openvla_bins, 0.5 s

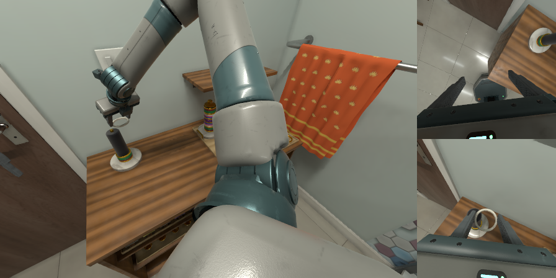R -380 -84 643, -49 30 82, 65 -51 57, 65. L -492 119 314, 0 75 66, 40 -60 69, 128. Base. Head -66 41. Camera 604, 0 -75 -66

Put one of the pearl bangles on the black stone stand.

106 146 131 128 123 125 119 128 128 128 128 128 128 255 128 128 128 128 128
